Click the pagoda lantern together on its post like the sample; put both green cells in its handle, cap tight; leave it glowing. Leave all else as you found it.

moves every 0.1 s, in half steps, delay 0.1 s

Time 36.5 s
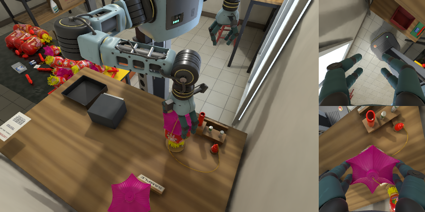C551 R518628334499600499553500415093t518448631i519557631m481556631r481447631e447569359 L570613430500600500400500498043t519529631i519471631m481471631r481530631e628557479

R498510501
R498504501
R498496501
R498490501
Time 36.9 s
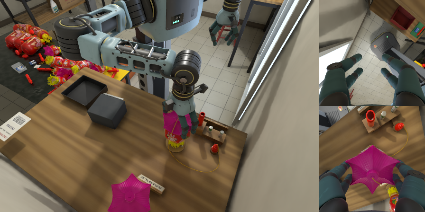C551 R518629334498600499553500415093t518448631i519557631m481556631r481447631e447569359 L570613430500600500400500498043t519529631i519471631m481471631r481530631e628558479

R498486501
hold
hold
hold
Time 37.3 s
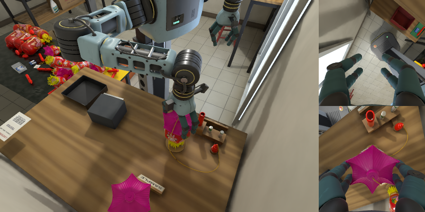C551 R518627333498600500553501415093t518448631i519557631m481556631r481447631e447568359 L570613429500600500400500498043t519529631i519471631m481471631r481530631e628557479

R499496503
hold
hold
R499504503
R500508504
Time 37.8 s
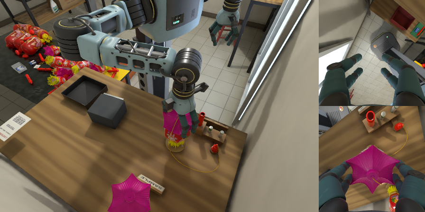C551 R518627333498600500553501415093t518448631i519557631m481556631r481447631e447568359 L570613429500600500400500498043t519529631i519471631m481471631r481530631e628557479

R500510504
hold
hold
hold
